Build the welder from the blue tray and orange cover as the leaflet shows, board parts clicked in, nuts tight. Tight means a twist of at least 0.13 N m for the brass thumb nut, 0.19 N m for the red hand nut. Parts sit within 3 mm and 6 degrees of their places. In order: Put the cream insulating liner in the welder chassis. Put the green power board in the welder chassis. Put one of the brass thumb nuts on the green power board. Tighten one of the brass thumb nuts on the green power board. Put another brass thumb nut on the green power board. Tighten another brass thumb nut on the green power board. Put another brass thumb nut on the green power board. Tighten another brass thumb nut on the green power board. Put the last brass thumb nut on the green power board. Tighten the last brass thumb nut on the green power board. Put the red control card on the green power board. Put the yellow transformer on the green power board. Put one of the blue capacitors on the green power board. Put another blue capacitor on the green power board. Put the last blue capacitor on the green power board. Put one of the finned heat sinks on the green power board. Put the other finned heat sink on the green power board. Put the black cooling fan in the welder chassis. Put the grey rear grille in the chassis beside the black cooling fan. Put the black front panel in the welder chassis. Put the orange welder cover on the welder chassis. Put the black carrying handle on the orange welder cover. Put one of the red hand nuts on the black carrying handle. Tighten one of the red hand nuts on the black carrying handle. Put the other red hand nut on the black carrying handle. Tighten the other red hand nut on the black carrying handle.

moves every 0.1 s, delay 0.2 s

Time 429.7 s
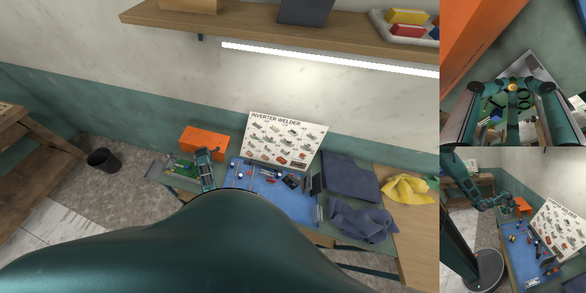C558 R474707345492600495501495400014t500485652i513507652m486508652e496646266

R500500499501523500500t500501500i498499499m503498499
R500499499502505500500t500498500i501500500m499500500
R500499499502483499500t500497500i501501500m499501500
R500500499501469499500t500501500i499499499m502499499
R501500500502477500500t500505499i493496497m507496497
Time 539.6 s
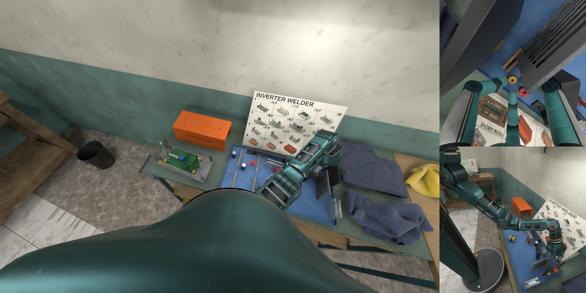C558 R617672328501600499400501505023t500480652i517510653m483510653e549622286

R500506500
R500502500
hold
Rt500505500i496497500m505497500
hold
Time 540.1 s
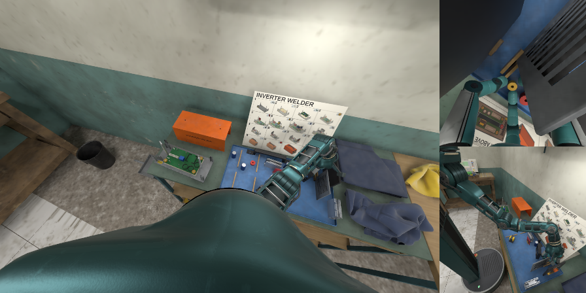C558 R617678328501600499400501505023t500480652i517510653m483510653e549622286

Ri496497500
Rt500507497i491495495m510494495
Rt500513493i483490490m517490489
Ri485491490
Rt500510495i487493493m513492492
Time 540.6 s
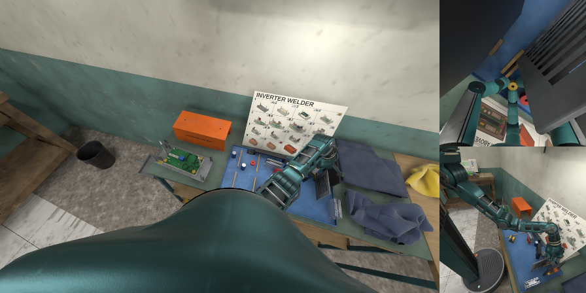C558 R617678328501600499400501505014t500485652i513508652m487507653e549622286

hold
Ri487492492
Rt500510495m514492492
hold
hold
R500498500
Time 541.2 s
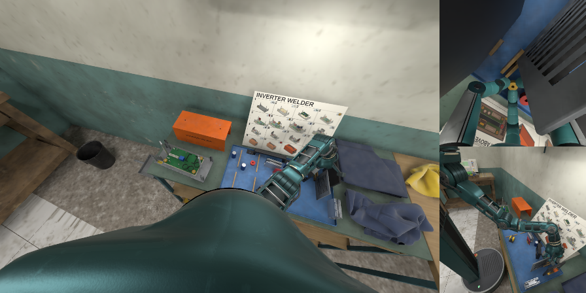C558 R617678328501600499400501505012t500486652i513507652m488507652e549622286

R500494500i486492492m514492491e499496499
R500492500e499492499
R499495500t500511494e499493499
Ri486491491m515491491
R500500500
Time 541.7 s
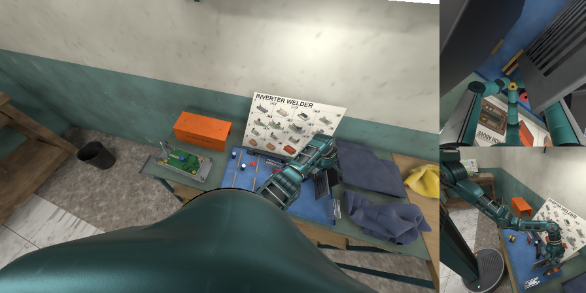C558 R617678328501600499400501505012t500485652i513507652m488507652e549623286

Rt500513493i484490490m516490490
Ri483490489m517490489
Rt500514493i483489489m518489489
R500488499i482489489
R500472499i482489489
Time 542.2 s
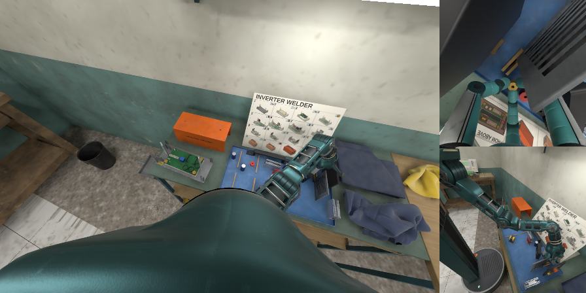C558 R617678328501600499400501505012t500486651i513507651m488507652e549622286

R498459500i483489489m518489489
R496451501t500515492i481488488m520488487
R485454502500500500500t500517490i478487485m522487485
R471462505500499500500t500519489i476485483m524486483
R458476507t500520489i476485483
